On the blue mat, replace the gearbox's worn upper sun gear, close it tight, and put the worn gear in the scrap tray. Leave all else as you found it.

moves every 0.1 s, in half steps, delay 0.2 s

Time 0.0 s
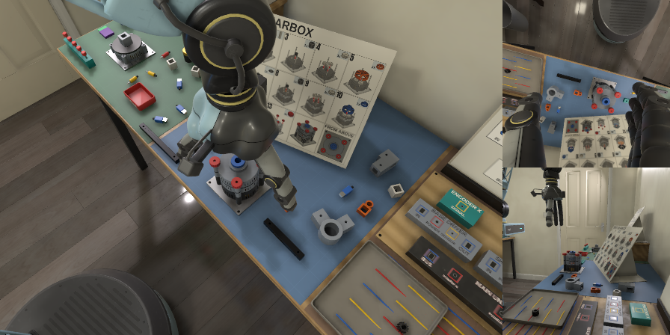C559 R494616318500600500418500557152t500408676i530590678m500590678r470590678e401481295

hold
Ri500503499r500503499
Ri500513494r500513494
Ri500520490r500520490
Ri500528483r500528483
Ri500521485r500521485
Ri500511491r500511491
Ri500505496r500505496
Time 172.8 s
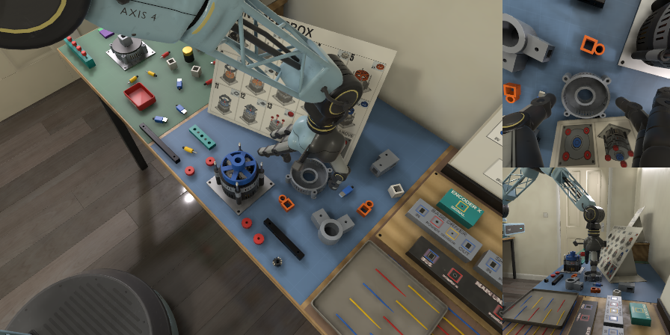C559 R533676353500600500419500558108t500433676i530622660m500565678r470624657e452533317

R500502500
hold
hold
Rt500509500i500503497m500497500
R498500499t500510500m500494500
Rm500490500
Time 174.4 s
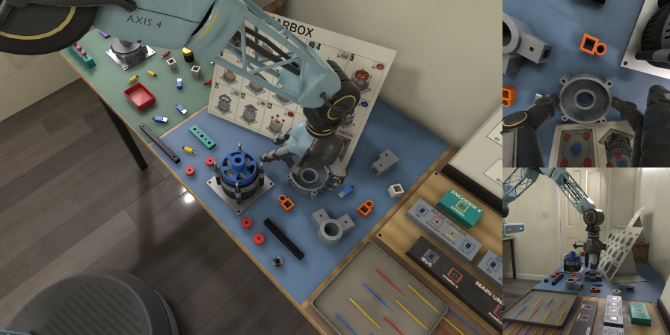C559 R533679353500600500419500558089t500441676i530612667m500553678r470614665e453534317

R500494500t500518499i500498501r500492505
R500482500i500495503r500492505
R500470500i500496503r500492505
R500468500i500496502r500494503
R500476500
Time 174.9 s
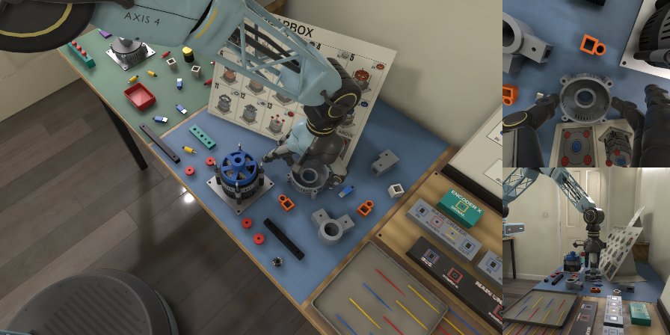C559 R533677353500600500419500558089t500441676i530606671m500553678r470602673e453534317

R500488500i500502499
Rr500498501
hold
hold
R499478502
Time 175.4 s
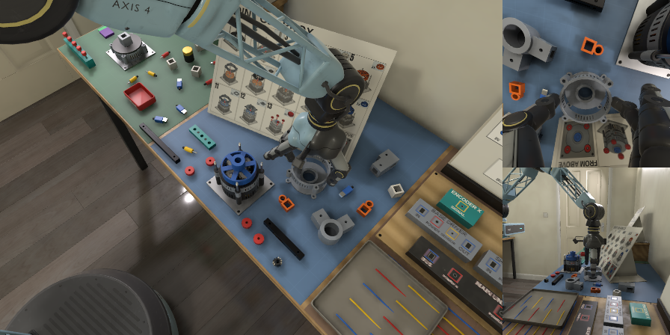C559 R533673353500600500419500558089t500441676i530604673m500553678r470597676e451531316

R497450501
R491414499500502500500e465450495
R478396498500504500500
R443396497500508500500
R407414491497512501500
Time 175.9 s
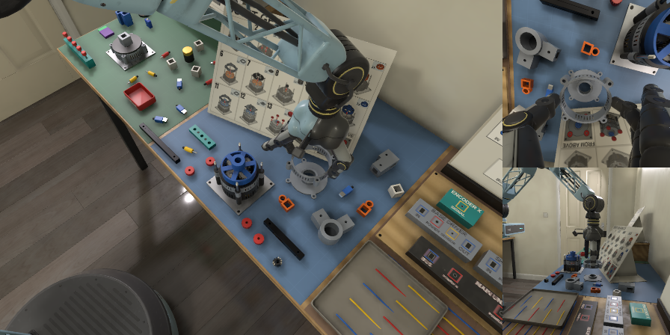C559 R532663353500600500419500559089t500441676i530606672m500554678r470596676e448525315

R382448489497514501500
R376478490497514501500
R383500490497514501500
R398508490497512501500
R419518494498510503500
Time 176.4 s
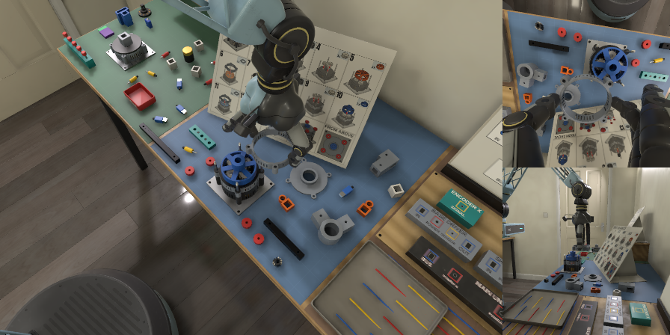C559 R506646351501600499426502567089t500441676i530606672m500554678r470596676e428503313

R439526495498508503500
R464530496
R482528498
R496516500
hold
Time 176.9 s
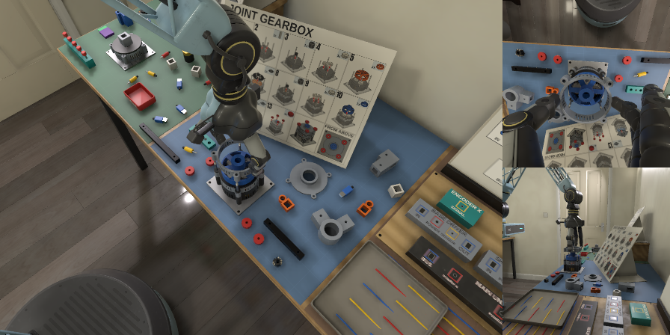C559 R490651350501600498431502572089t500441676i530606672m500554678r470596676e420498314

hold
R498500499
hold
hold
hold
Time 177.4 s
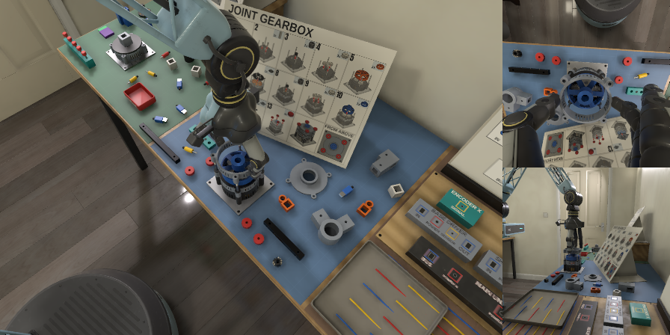C559 R490653350500600498431502572089t500441676i530606672m500554678r470596676e421498314

R500502500
R501504498
R501506498
R500508500
R500510500
R500512500
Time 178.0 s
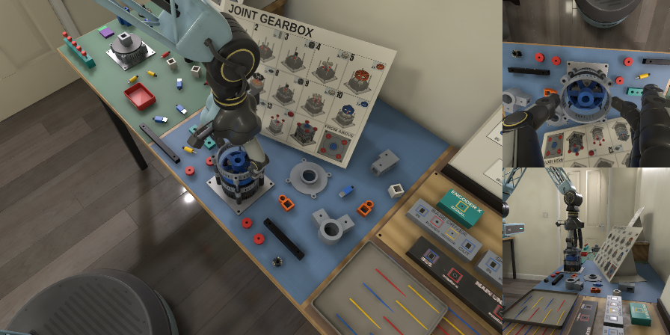C559 R490654349500600498431502572089t500441676i530606672m500554678r470596676e421499315

R500512500
R500510500e501504510
R500510500
R500510500
R500510500
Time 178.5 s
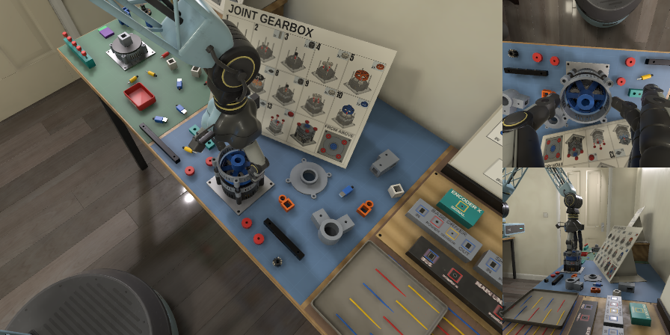C559 R490657349500600498431502572089t500441676i530606672m500554678r470596676e422500316

R498510499
R498510499
R500512500
R500512500
R500510500
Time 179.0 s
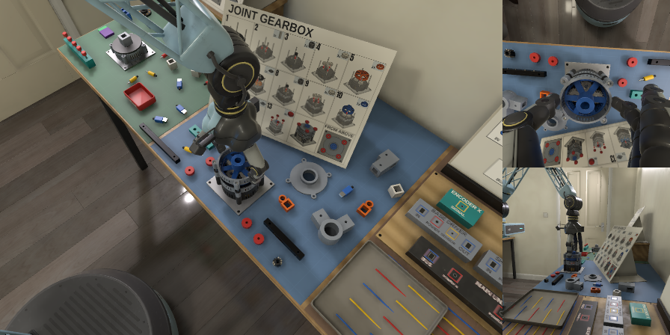C559 R490659349500600498431502572089t500441676i530606672m500554678r470596676e423502317

R498510499
R498510499
R500508500
hold
hold
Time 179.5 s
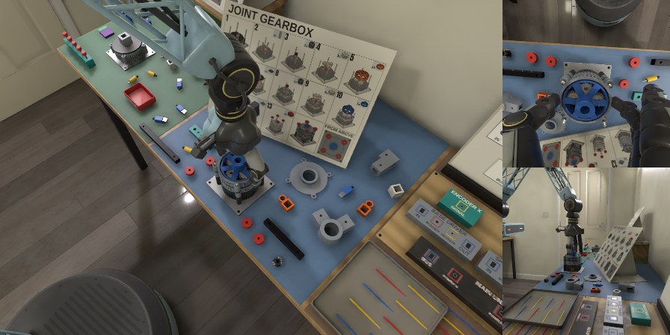C559 R490662349500600498431502572089t500441676i530606672m500554678r470596676e425503318

Rt500513499m500480498r500499500
Rt500505500i500501500m500493500
Rt500499500m500501500r500501500
Rr500501500
Rt500499500i500500501
Rt500499500m500501500
Rt500497500m500503500
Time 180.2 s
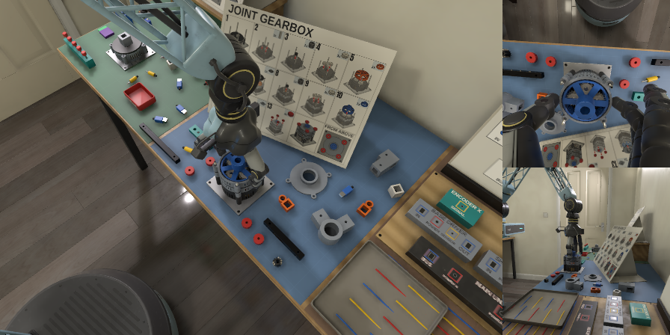C559 R490663349500600498431502572092t500440676i530606672m500555678r470596676e425503318

Rt500493500i500506496m500508500r500509495
Rt500492500i500512491m500509500r500516491
Rt500495500i500510493m500506500r500520487
Rt500499500i500512490r500516489
Ri500510492r500513490
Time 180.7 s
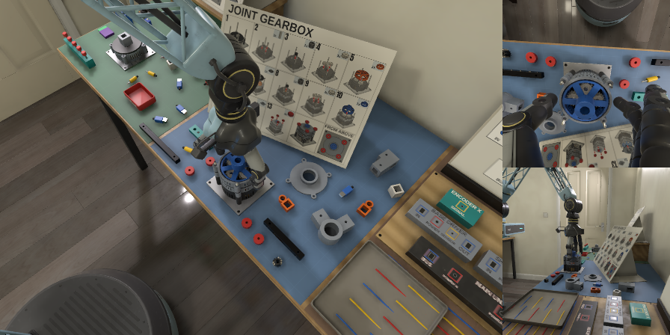C559 R490663349500600498431502572105t500434676i530610669m500562678r470604672e425503318

Ri500509492r500509493
Ri500508493
Ri500505496
Ri500504496r500501499
R500498500i500501499
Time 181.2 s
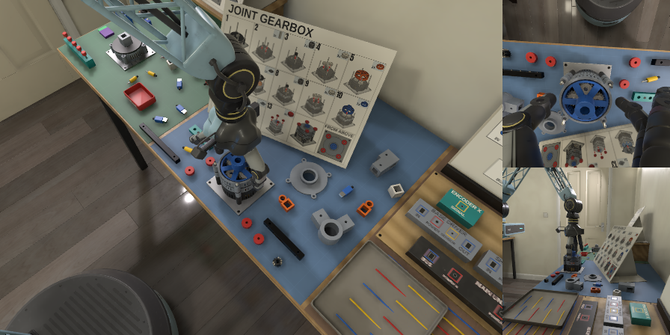C559 R490663349500600498431502572108t500433676i530621660m500564678r470624658e425503318

hold
R500496500
R498484499
R498468499
R500458500
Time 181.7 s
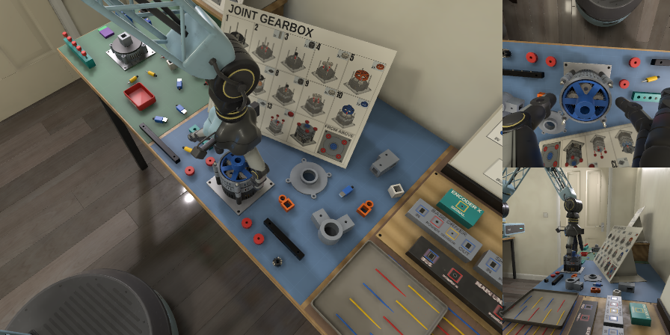C559 R490662349500600498431502572108t500433676i530625657m500564678r470625657e425503318

R502458501
R500466500500502500500
R500474500
hold
R500496500
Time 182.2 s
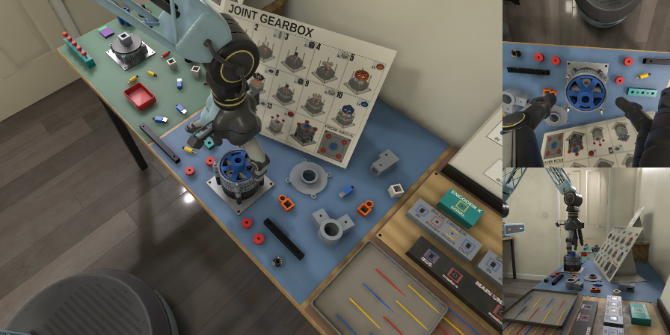C559 R490653349501600498431502573108t500433676i530625657m500564678r470625657e420498315

hold
hold
hold
R509488501500498500500t500502500m500499500
R519474503t500505500m500495500
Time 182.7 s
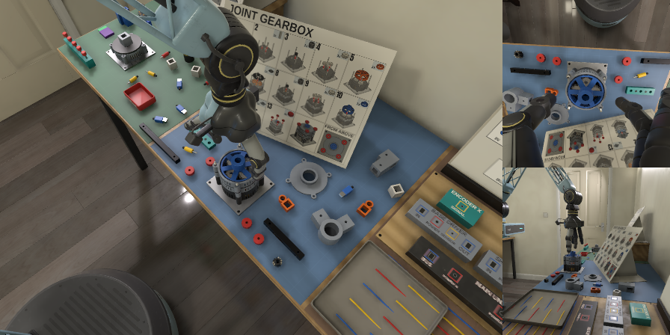C559 R489651349500600498432502573108t500433676i530625657m500564678r470625657e420498314

R543470503502494501500t500508500m500492500
R565476506502492501500t500511500m500489500
R590486507503490502500m500489500
R602494510503488502500t500506500m500488499
R610502510503486502500t500505500m500488493e567556502
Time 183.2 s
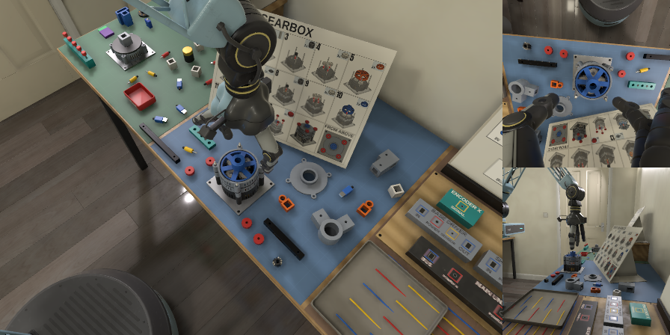C559 R498646350500600499429501570093t500440676i530625657m500557678r470625657e422498312

R608514509503486502500t500506500m500488488
R596532509503488502500t500508497m500490485
R583552507503490499500t500510492m500496493
R559568504503494499500t500511487m500497494
R536574504t500510485
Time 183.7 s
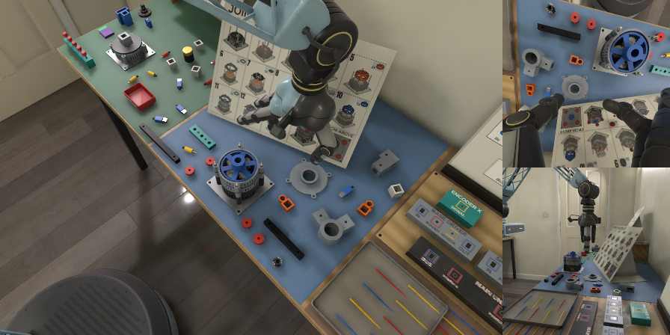C559 R524648352497600501421497562064t500449676i530625657m500537666r470625657e440513312

R516572501501498498500t500507496i500499501m500495497r500499501
R506564502t500497502i500500499m500500499r500500499
R500554500t500498500i500500499r500500499
R498544499t500501496i500501499m500500499r500501499
R498532499t500504500i500498502m500494498r500498502
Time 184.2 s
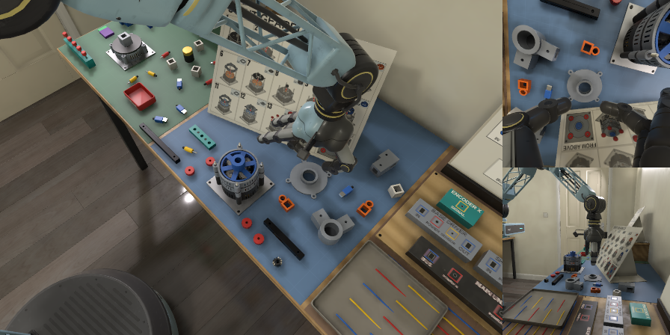C559 R533664353496600501419496559046t500463662i530624657m500533660r470624657e451528314

R499522502501500498500t500499501i500501500m500501500r500500501
R500512500t500500497
Ri500501499r500501499
hold
hold
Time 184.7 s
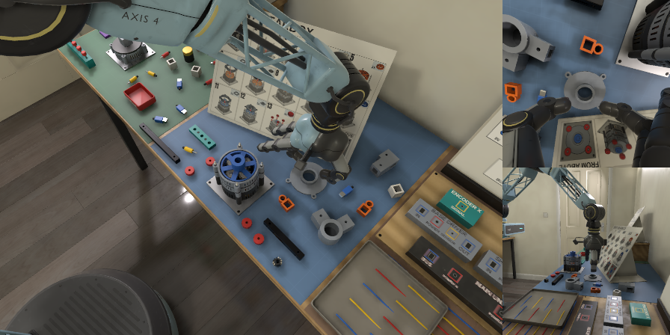C559 R534674353497600502419497559047t500463661i530625657m500533660r470625657e453532315

hold
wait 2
R500518500
R500534500500502500500
R500546500e510528514
R502542501
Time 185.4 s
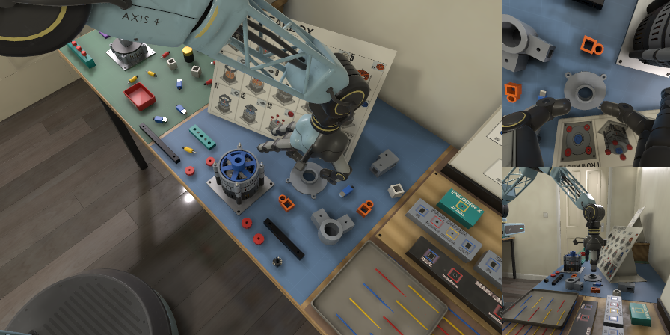C559 R534675353498600502419497559048t500463658i530625657m500534660r470625657e454533315

R499536502
R500524500
R500512500
R500504500
hold
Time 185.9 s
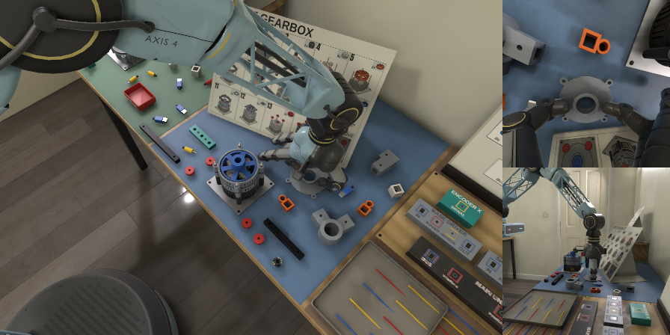C559 R534685353497600502420497560048t500463658i530625657m500534660r470625657e456539317

hold
Rt500503501m500497500
Rt500506501m500493500
Rt500510500m500490500
Rt500506500m500501500
Rt500501500m500498499
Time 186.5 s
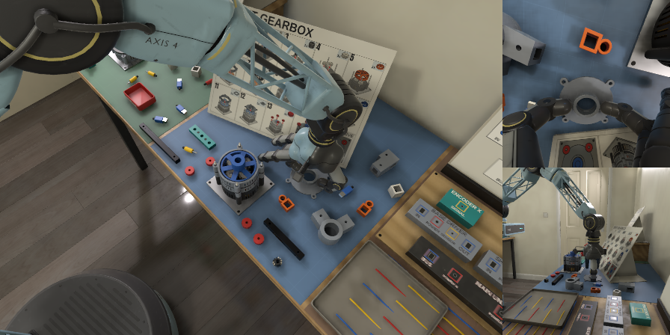C559 R534685353498600502420497559045t500464657i530625657m500533660r470625657e456539317

Rt500502499i500496504m500494497r500496504
Rt500503498i500493506m500489496r500493506
Rt500504498i500493506m500489496r500493506
Rt500505498i500492506r500492506
Rt500505499i500492506r500492506
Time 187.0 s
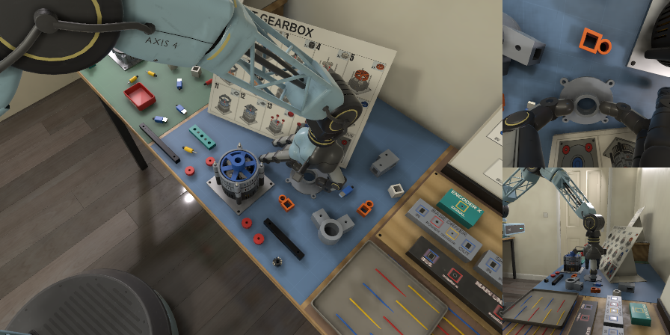C559 R534685353498600502420497559039t500468657i530620661m500531660r470620661e456539317

Ri500492506r500492506
Ri500492505r500492505
Ri500492505r500492505
R500496500i500492505r500492505
R500488500i500492505r500492505
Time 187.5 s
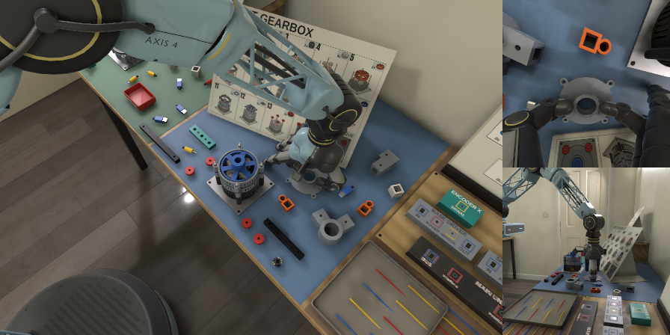C559 R534685353498600502420497559039t500468657i530609669m500530660r470609669e456539317

R500480500
R500474500
R500472500
R500474500
R500482500
